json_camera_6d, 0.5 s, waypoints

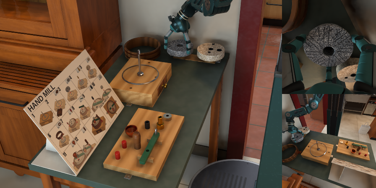R 201 -248 1953, 6 82 57, 100 -4 -5, 127, tips 0 -73 153, 61 35 153, -62 36 153. Base. Camera 1785, -6 -82 -57
{"arm": {"position": [0.201, -0.248, 1.953], "rotation": [0.018, -0.570, 0.821, 0.998, -0.039, -0.049], "gripper": 0.127, "thumb": [0.000, -0.073, 0.153], "index": [0.061, 0.035, 0.153], "middle": [-0.062, 0.036, 0.153]}, "base": [0.000, 0.000, 0.000]}

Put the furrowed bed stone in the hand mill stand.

{"arm": {"position": [0.163, -0.283, 1.874], "rotation": [0.017, -0.574, 0.819, 0.998, -0.039, -0.047], "gripper": 0.112, "thumb": [0.000, -0.013, 0.144], "index": [-0.009, -0.006, 0.127], "middle": [0.010, -0.005, 0.127]}, "base": [0.000, 0.000, -0.001]}
